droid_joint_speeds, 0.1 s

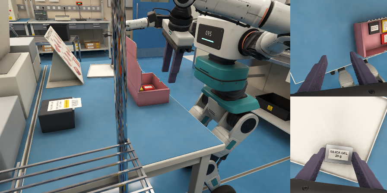R joints 99 62 -104 78 -87 76 -168, 548 -449 24, 17 0 -99, 5 -100 0, 65. L joints 122 54 -104 91 -59 93 -143, 465 252 201, -1 -26 -97, -3 -96 26, 56. Torso joints 307. Base. Camera 746 837 431, -28 -85 -45, -95 30 3

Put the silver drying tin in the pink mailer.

[0.53, -0.09, -0.02, 0.01, 0.16, 0.49, 0.08, 0.55, -0.02, -0.03, -0.01, -0.03, 0.00, -0.01, 0.00, 0.56, 0.003, 0.000, 0.000, 0.00]
